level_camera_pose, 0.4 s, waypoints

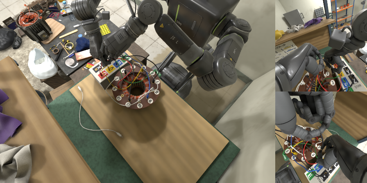R -133 555 390, 49 87 7, -30 23 -93, 7, tips 18 30 107, 18 60 108, 7 44 69, -9 40 61, -21 39 55. L -125 463 361, -37 91 18, 73 17 66, 0, tips 18 -40 107, 19 -52 108, 7 -45 63, -10 -43 56, -22 -42 51. Base. Camera 832, -2 93 37, 100 2 0
R467639347549587507470523407007t500500500i500500500m500500500r500500500l500500500 L469616340463591518573517566000t500500500i500500500m500500500r500500500l500500500 B500500500

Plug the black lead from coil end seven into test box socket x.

R467639347549587506470523407013t500496500i499505500m500500505r499500504l500500504 Lt503482487i504516487
